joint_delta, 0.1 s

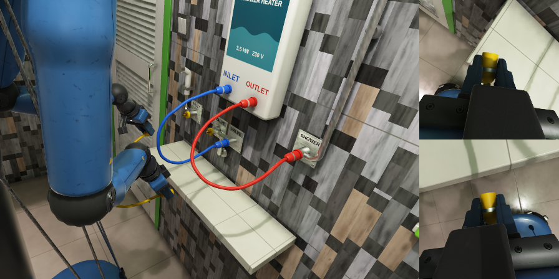R joints -51 -14 90 -26 -57 65, 352 -13 4, 51 4 -86, -3 -100 -7, 23. L joints 4 -26 115 -5 -53 27, 401 251 103, 58 10 -81, 43 -88 19, 23. Torso joints 804. Base. Camera -14 -624 627, 57 67 -49, 80 -58 13

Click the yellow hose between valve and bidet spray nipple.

R497566489523437419477 L536511520596472349477 B500500500
